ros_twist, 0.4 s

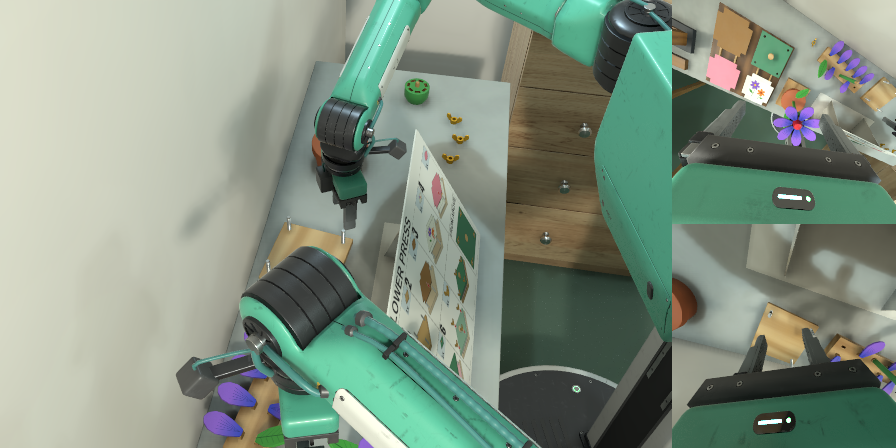R 489 -295 150, -2 -1 -100, -18 98 -1, 52. L 600 242 463, 0 0 -100, 0 -100 0, 110. Base. Camera 614 553 1143, -8 -63 -77, -99 13 0

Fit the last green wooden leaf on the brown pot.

right_twist: {linear: {x: 0.069, y: 0.287, z: 0.002}, angular: {x: -0.01, y: -0.02, z: -0.66}}
right_gripper: {position: 0.052}
left_twist: {linear: {x: 0.000, y: 0.002, z: 0.000}, angular: {x: 0.00, y: 0.00, z: 0.00}}
left_gripper: {position: 0.110}
cmd_vel: {linear: {x: 0.000, y: 0.000}, angular: {z: 0.000}}
